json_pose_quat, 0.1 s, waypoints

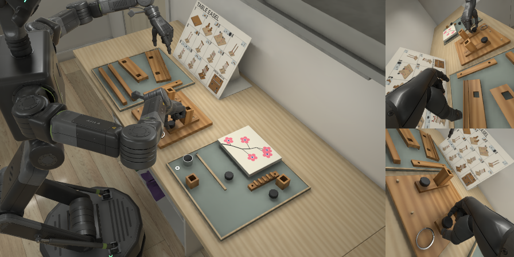R 441 -66 926, 1 -2 -100, 69 73 -1, 21, tips 16 22 124, 16 71 125, 6 45 70, -10 41 63, -21 40 56. L 504 343 1013, 0 0 -100, -50 87 0, 56, tips 15 2 124, 15 -95 125, 6 -44 74, -10 -40 66, -22 -39 60. Base. Camera 237 -1059 1887, 20 68 -70, 96 -28 0
{"right": {"position": [0.441, -0.066, 0.926], "rotation": [0.007, 0.369, 0.929, -0.010], "gripper": 0.021, "thumb": [0.016, 0.022, 0.124], "index": [0.016, 0.071, 0.125], "middle": [0.006, 0.045, 0.070], "ring": [-0.010, 0.041, 0.063], "little": [-0.021, 0.040, 0.056]}, "left": {"position": [0.504, 0.343, 1.013], "rotation": [0.000, -0.258, 0.966, -0.002], "gripper": 0.056, "thumb": [0.015, 0.002, 0.124], "index": [0.015, -0.095, 0.125], "middle": [0.006, -0.044, 0.074], "ring": [-0.010, -0.040, 0.066], "little": [-0.022, -0.039, 0.060]}, "base": [0.000, 0.000, 0.000]}

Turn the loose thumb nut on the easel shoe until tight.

{"right": {"position": [0.442, -0.066, 0.927], "gripper": 0.014, "thumb": [-0.002, 0.028, 0.124], "index": [0.033, 0.065, 0.125], "middle": [0.006, 0.045, 0.069], "little": [-0.021, 0.040, 0.055]}, "left": {"position": [0.505, 0.342, 1.013], "rotation": [-0.001, -0.253, 0.967, 0.000], "thumb": [0.016, 0.002, 0.124], "index": [0.015, -0.096, 0.125], "middle": [0.006, -0.044, 0.075], "ring": [-0.010, -0.040, 0.067], "little": [-0.020, -0.039, 0.060]}}
